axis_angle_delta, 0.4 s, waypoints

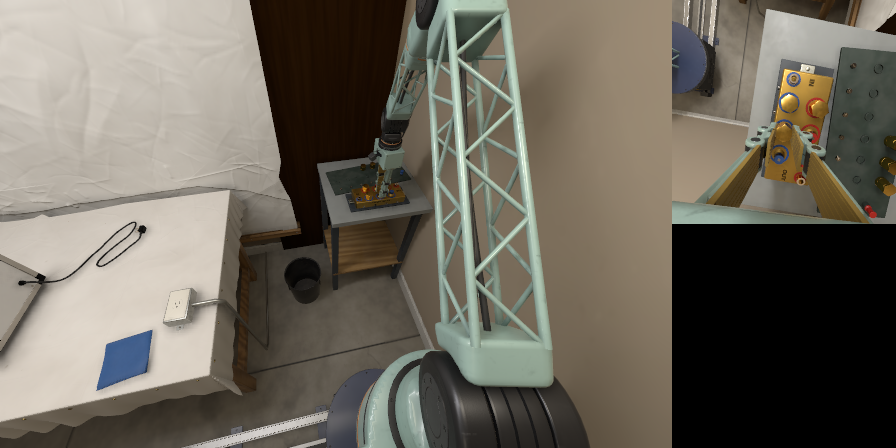R 846 -188 87, 0 0 -100, 100 4 0, 28. Camera 55 194 859, 63 -13 -77, -20 -98 0

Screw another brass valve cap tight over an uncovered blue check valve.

position: 0.0 0.1 0.0; rotation: 0.00 0.00 -1.00 37.9; gripper: 1.9
